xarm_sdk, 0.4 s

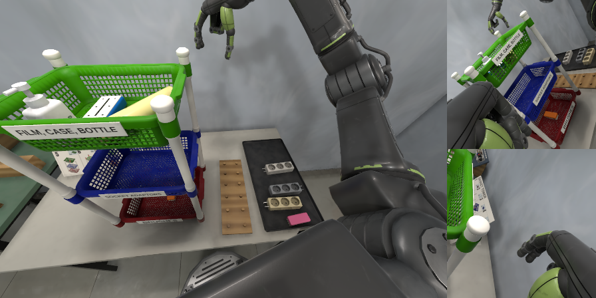R 558 -186 569, 13 12 -98, 76 63 17, 75, tips 15 2 124, 24 92 126, 6 92 126, -10 40 66, -22 39 59. L 198 424 499, 15 -27 -95, -48 82 -30, 0, tips 21 -44 80, 17 -48 124, 6 -44 74, -10 -40 66, -22 -39 59. Base. Head -22 48. Camera 95 -28 691, 62 -25 -74, -38 -93 0
right.set_servo_cartesian([558.5, -186.4, 568.5, 170.1, -0.4, 129.5])
right.set_gripper_position(665)
right.move_thumb(14.6, 1.7, 124.4)
right.move_index(24.2, 91.6, 125.5)
right.move_middle(6.2, 92.0, 125.5)
right.move_ring(-9.9, 39.8, 66.0)
right.move_little(-21.7, 39.0, 59.4)
left.set_servo_cartesian([197.8, 423.7, 499.4, -162.3, -0.5, -150.0])
left.set_gripper_position(0)
left.move_thumb(21.0, -43.9, 80.3)
left.move_index(17.2, -47.5, 124.4)
left.move_middle(6.0, -43.6, 74.5)
left.move_ring(-10.4, -40.2, 66.4)
left.move_little(-22.2, -38.6, 59.4)
base.move(0.0, 0.0, 0.0)
head.move(-22.0, 48.0)

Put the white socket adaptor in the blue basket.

right.set_servo_cartesian([590.8, -272.7, 493.5, 170.0, -0.1, 122.0])
right.set_gripper_position(666)
right.move_thumb(14.7, 1.8, 124.4)
right.move_middle(6.2, 92.5, 125.2)
right.move_ring(-9.9, 39.8, 66.1)
right.move_little(-21.5, 39.0, 59.5)
left.set_servo_cartesian([197.8, 423.7, 499.5, -162.3, -0.4, -150.0])
left.move_thumb(21.5, -44.8, 80.6)
left.move_index(17.1, -47.7, 124.6)
left.move_middle(6.0, -43.6, 74.4)
left.move_ring(-10.4, -40.2, 66.3)
left.move_little(-22.1, -38.4, 59.8)
